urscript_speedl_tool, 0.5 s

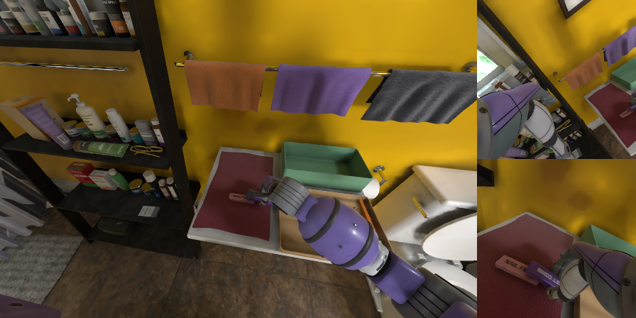R 88 503 311, -17 98 4, 20 0 98, 25, tips 15 26 125, 23 66 125, 7 66 126, -10 40 66. L -270 -4 263, 0 100 0, -16 0 -99, 96, tips 15 12 123, 21 -106 124, 4 -106 125, -13 -107 122. Base. Head 9 45. Camera 534, 0 70 71, 100 0 0

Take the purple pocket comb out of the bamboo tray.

speedl(in_tool([0.000, 0.000, 0.000, 0.00, 0.00, 0.00]), a=5) # right
rq_move(236) # right
set_thumb([0.002, 0.019, -0.006]) # right
set_index([-0.001, -0.007, -0.002]) # right
set_middle([-0.001, -0.008, -0.004]) # right
set_ring([0.000, 0.000, -0.006]) # right
speedl(in_tool([0.000, 0.000, 0.000, 0.00, 0.00, 0.00]), a=5) # left
rq_move(0) # left
set_thumb([0.000, 0.000, 0.000]) # left
set_index([0.000, 0.000, 0.000]) # left
set_middle([0.000, 0.000, 0.000]) # left
set_ring([0.000, 0.000, 0.000]) # left
set_base([0.000, 0.000, 0.000])
set_head([0.00, 0.00])
